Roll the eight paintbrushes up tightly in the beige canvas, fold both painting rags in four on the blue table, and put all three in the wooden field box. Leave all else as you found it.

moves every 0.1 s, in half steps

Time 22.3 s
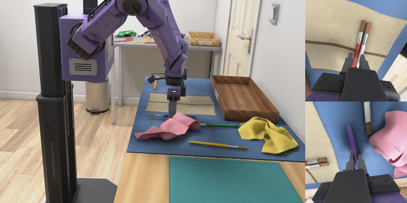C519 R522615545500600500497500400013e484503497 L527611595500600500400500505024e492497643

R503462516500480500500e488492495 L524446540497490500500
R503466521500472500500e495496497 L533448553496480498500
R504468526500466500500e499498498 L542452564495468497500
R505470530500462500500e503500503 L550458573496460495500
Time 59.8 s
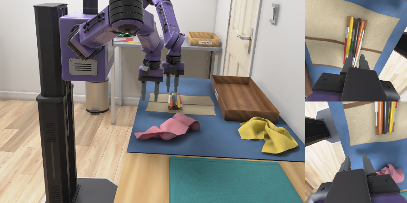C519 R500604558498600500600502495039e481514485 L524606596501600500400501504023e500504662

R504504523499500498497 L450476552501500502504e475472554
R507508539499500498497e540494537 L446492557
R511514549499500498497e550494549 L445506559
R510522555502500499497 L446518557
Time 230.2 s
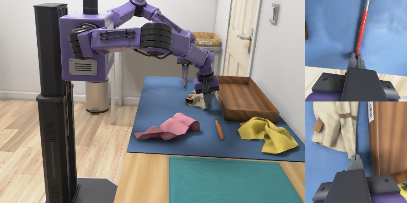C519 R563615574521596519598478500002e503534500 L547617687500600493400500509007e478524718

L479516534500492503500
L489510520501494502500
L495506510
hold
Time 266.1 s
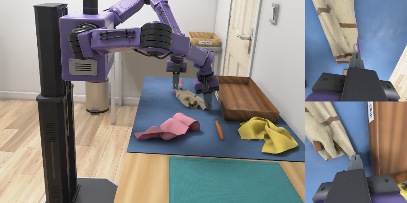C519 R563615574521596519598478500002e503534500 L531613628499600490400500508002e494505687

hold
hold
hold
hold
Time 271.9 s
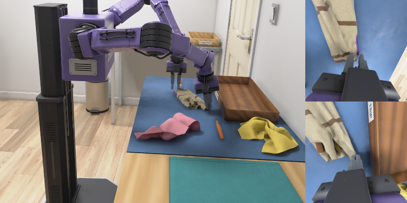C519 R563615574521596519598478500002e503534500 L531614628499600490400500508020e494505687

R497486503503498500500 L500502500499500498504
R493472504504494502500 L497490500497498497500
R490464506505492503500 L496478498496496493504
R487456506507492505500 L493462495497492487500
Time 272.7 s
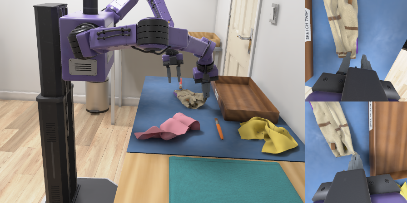C519 R559602576515595527598482506002e500530497 L529603625515598487401515499034e486496686

R488452508507490505500 L493464477494486478504
R488454508510492505500e491496489 L494472478494486478500e463456463
R487456506507492505500e492498488 L496478483493488480500e463458458
R490462506507492505500 L497486487493490482500e469464458
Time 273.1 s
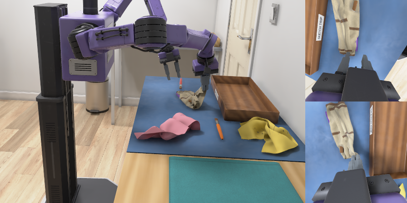C519 R557595577511594532598485511002e499529495 L528598622528595485404527490038e480488680

R493472504 L498492494497492487500e475470459
R495484504
L500500500499498496503
L500500500
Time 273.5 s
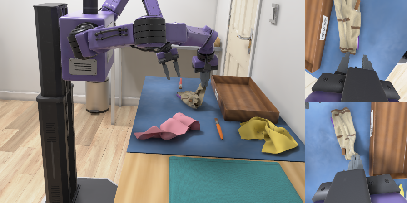C519 R556592577510594533598486512002e498528495 L528598621533593485406531487041e476484675

hold
hold
hold
hold
hold
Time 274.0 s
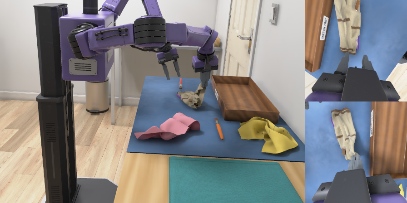C519 R556592577510594533598486512002e498528495 L528598621533593484406531487041e476484674

hold
hold
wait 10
R504502499501500502500 L502500490
R507508499501500504500 L504500478497500500497
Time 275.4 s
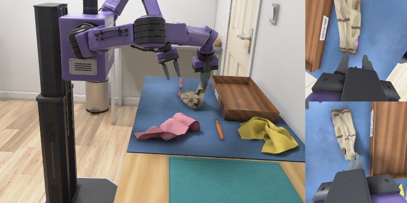C519 R556592577510594533598486512002e498528495 L528598621533593484406531487041e476484674

R513514497502500509500 L510500457497502500500
R517520496503502513500 L515500442494504500500
R522524494503504516500 L518500429493506498500
R523526496503504516500 L519500425492506497500
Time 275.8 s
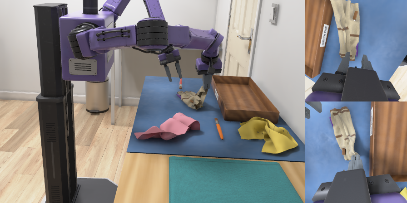C519 R558594577505594534599491511002e500531497 L530598614533593482406531488038e480485669

R523526496503504516500 L518500423492504497500
R523524496503502516500 L518498423493504498500e525516462
R523524496503502516500 L518498426493504498500e526520466
R523524496503502516500 L519498425493506498497
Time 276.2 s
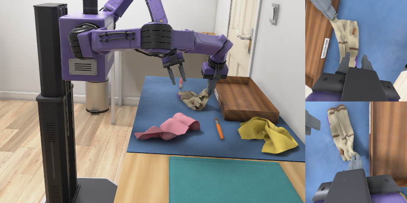C519 R563599576495593536600501509002e504534501 L534598600534591477406532489038e484487662

R523526496503504516500 L518500426492506497500
R523524496502504514500 L518500429492506497500
R517520496502504511500 L514500440493504498500
R513514497501502507500 L510500457494502500500
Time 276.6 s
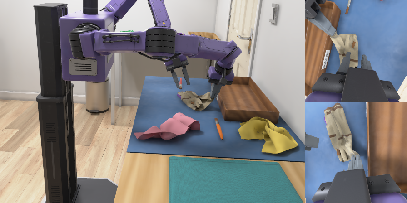C519 R567603575488592538599510507002e507538506 L537598588534590473406533491035e488491656

R507508499500500506500 L506498476
R503502500500500503500
R501500502
hold
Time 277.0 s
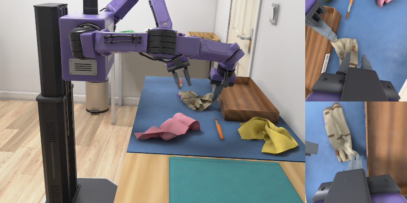C519 R568604575486591538599512507002e507538508 L538598585534589471406533490035e489492654

L500500500
hold
hold
hold
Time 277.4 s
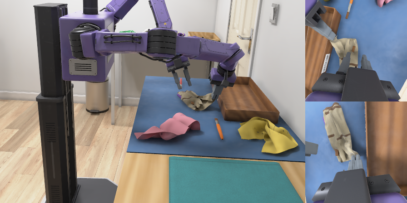C519 R568604575486591538599512507002e507539508 L538598585534589471406533490035e489492654

hold
hold
hold
hold
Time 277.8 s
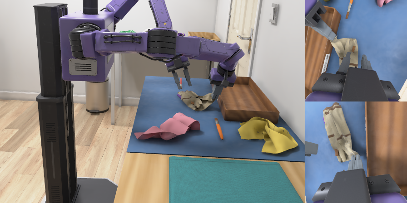C519 R568604575486591538599512507002e507538508 L538598585534589471406533490035e489492654

hold
hold
L505502496498498501500
L510504494494494502497
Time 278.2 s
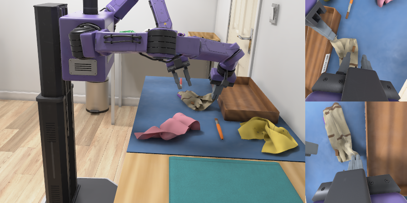C519 R568604575486591538599512507002e507538508 L538598585534589471406533490035e489492654

L521512487490490506500
L531518484487486509500
L540526479484484512500
R500500500 L544532478484484512500
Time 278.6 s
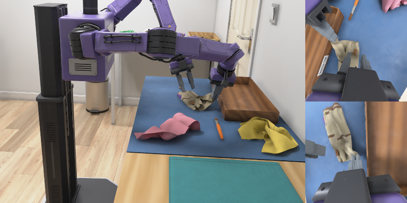C519 R568604575486591538599512507002e507538508 L542601582532589467406528482032e493496654

L547538478484484512500
L545544479484484512497
L543548479488488508500
L538552480493492504500
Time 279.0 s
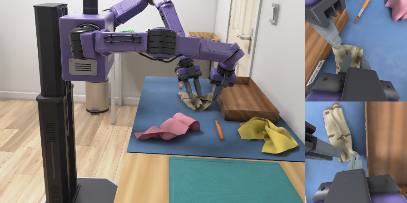C519 R568604575486591538599512507002e507538508 L550608578529588462406519471029e501505654

L528546484
L518538487e518534484
L509522492
hold
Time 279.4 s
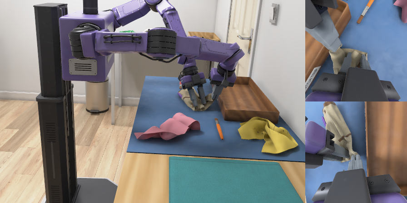C519 R568604575486591538599512507002e507538508 L554614576530587462407518469029e504512652

hold
hold
hold
hold
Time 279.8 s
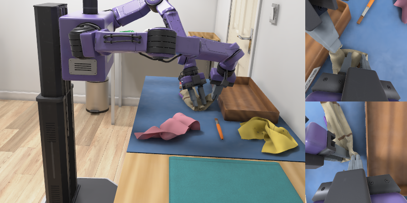C519 R568604575486591538599512507002e507538508 L554615576530587461407518469029e505512652

hold
hold
hold
hold
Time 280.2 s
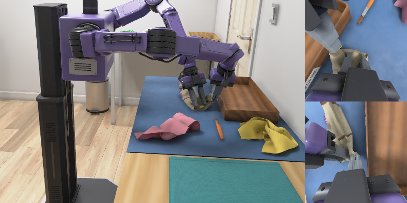C519 R568604575486591538599512507002e507538508 L554614576530587461407518469029e505512652

hold
hold
hold
hold
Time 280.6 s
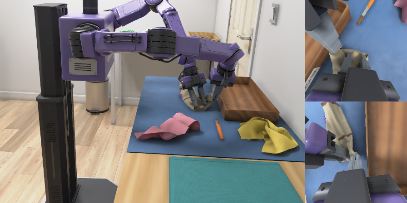C519 R568604575486591538599512507002e507538508 L554615576530587461407518469029e505512652

hold
hold
hold
hold
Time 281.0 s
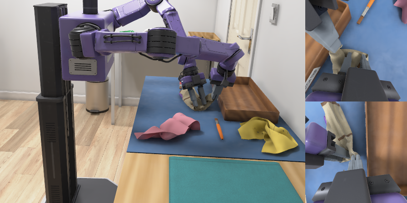C519 R568604575486591538599512507002e507538508 L554615576530587461407518469029e505512652

hold
hold
hold
hold
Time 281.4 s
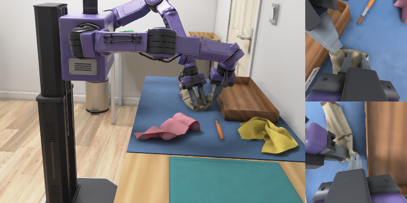C519 R568604575486591538599512507002e507538508 L554615576530587461407518469029e505512652

hold
hold
hold
hold
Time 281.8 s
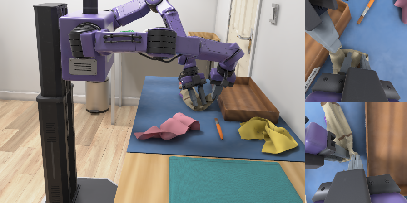C519 R568604575486591538599512507002e507538508 L554615576530587461407518469029e505512652

hold
hold
hold
hold
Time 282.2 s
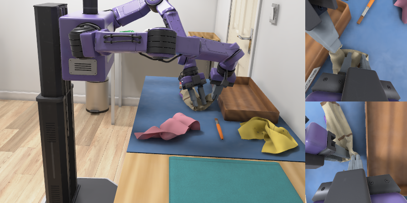C519 R568604575486591538599512507002e507538508 L554615576530587461407518469029e505512652

hold
hold
hold
hold
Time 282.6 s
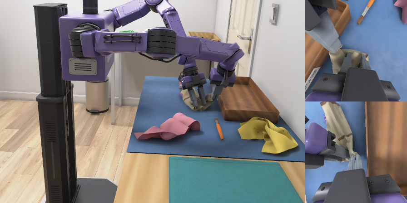C519 R568604575486591538599512507002e507538508 L554615576530587461407518469029e505512652

hold
hold
hold
hold
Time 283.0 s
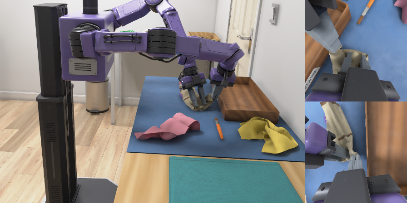C519 R568604575486591538599512507002e507538508 L554615576530587461407518469029e505512652

hold
hold
hold
hold
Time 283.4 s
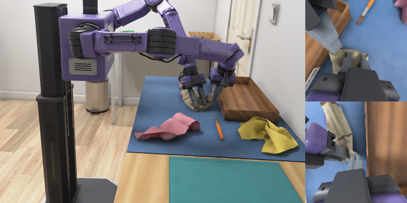C519 R568604575486591538599512507002e507538508 L554615576530587461407518469029e505512652

hold
hold
hold
hold
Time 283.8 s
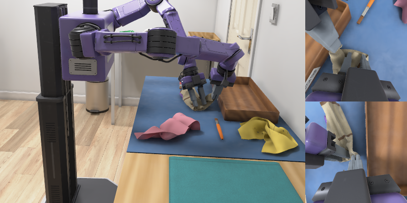C519 R568604575486591538599512507002e507538508 L554615576530587461407518469029e505512652

hold
hold
hold
hold
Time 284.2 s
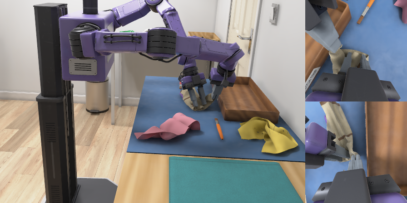C519 R568604575486591538599512507002e507538508 L554615576530587461407518469029e505512652

hold
hold
hold
hold
hold
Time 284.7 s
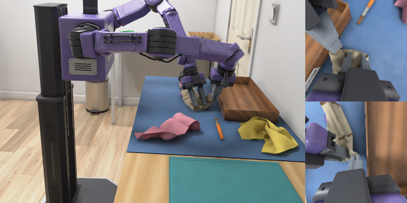C519 R568604575486591538599512507002e507538508 L554615576530587461407518469029e505512652

hold
hold
hold
R500500500501500502500
